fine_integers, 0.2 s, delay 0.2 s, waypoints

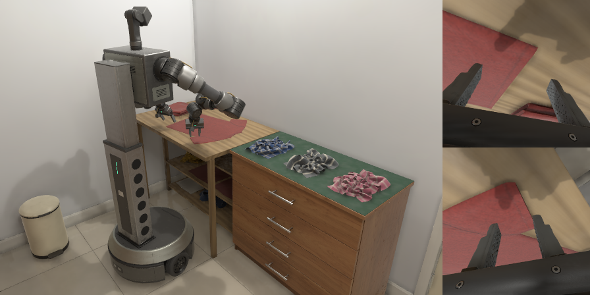R 328 -130 838, 28 31 -91, -73 68 0, 45. L 417 212 838, 50 9 -86, -17 99 0, 89. Base. Camera -1124 -1577 1670, 69 59 -41, 64 -77 -2
32785,-12961,83780,-10958,25058,2430,4483,41713,21163,83754,-2176,26058,621,8921,0,0,0

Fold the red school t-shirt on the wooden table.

33112,-14005,81438,-12231,24477,2657,3783,41310,20179,81468,-321,26912,48,3841,-1,0,-13
